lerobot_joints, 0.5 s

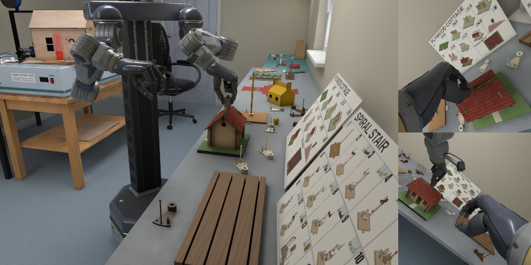R joints 43 55 -27 72 81 -83 -51, 604 -265 229, 29 36 -89, 56 69 46, 19, tips 15 30 124, 24 63 125, 6 64 126, -10 40 66, -21 39 59. L joints -6 81 -76 56 30 -104 92, 619 12 171, 7 11 -99, -75 -65 -12, 5, tips 15 -32 124, 15 -60 125, 6 -44 65, -9 -41 59, -21 -38 54. Torso joints 558. Base. Camera 1427 -674 438, -77 54 -35, 57 82 0
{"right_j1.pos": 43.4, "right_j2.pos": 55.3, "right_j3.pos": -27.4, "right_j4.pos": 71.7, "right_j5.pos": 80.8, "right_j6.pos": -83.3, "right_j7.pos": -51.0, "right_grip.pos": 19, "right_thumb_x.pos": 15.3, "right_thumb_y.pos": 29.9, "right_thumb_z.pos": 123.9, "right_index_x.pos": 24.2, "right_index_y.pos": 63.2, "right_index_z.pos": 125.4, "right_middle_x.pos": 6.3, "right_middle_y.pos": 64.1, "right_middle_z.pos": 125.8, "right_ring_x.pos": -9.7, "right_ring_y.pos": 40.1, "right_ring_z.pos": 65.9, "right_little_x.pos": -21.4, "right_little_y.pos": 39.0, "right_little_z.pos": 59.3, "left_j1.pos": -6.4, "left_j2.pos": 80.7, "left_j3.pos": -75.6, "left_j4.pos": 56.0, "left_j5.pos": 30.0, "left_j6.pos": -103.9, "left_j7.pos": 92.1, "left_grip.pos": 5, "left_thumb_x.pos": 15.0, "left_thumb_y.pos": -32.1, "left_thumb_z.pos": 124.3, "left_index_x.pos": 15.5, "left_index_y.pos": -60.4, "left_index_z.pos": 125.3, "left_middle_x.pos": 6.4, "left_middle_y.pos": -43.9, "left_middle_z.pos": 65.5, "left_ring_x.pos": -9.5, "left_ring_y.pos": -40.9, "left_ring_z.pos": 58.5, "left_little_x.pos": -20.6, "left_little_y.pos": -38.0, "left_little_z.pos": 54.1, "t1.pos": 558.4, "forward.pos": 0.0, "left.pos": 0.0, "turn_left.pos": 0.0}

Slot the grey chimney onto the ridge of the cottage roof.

{"right_j1.pos": 43.5, "right_j2.pos": 55.1, "right_j3.pos": -27.5, "right_j4.pos": 71.8, "right_j5.pos": 80.8, "right_j6.pos": -83.3, "right_j7.pos": -51.0, "right_grip.pos": 20, "right_thumb_x.pos": 15.4, "right_thumb_y.pos": 29.9, "right_thumb_z.pos": 123.9, "right_index_x.pos": 24.0, "right_index_y.pos": 63.0, "right_index_z.pos": 125.7, "right_middle_x.pos": 5.7, "right_middle_y.pos": 64.7, "right_middle_z.pos": 125.9, "right_ring_x.pos": -9.8, "right_ring_y.pos": 40.0, "right_ring_z.pos": 65.9, "right_little_x.pos": -21.3, "right_little_y.pos": 38.8, "right_little_z.pos": 59.3, "left_j1.pos": -6.1, "left_j2.pos": 80.3, "left_j3.pos": -77.1, "left_j4.pos": 56.1, "left_j5.pos": 30.7, "left_j6.pos": -103.0, "left_j7.pos": 93.1, "left_grip.pos": 0, "left_thumb_x.pos": 19.4, "left_thumb_y.pos": -66.3, "left_thumb_z.pos": 108.0, "left_index_x.pos": 22.1, "left_index_y.pos": -28.8, "left_index_z.pos": 109.0, "left_middle_x.pos": 6.4, "left_middle_y.pos": -43.9, "left_middle_z.pos": 65.2, "left_ring_x.pos": -9.7, "left_ring_y.pos": -40.2, "left_ring_z.pos": 58.7, "left_little_x.pos": -20.1, "left_little_y.pos": -37.8, "left_little_z.pos": 54.3, "t1.pos": 559.5, "forward.pos": 0.0, "left.pos": -0.1, "turn_left.pos": 0.0}
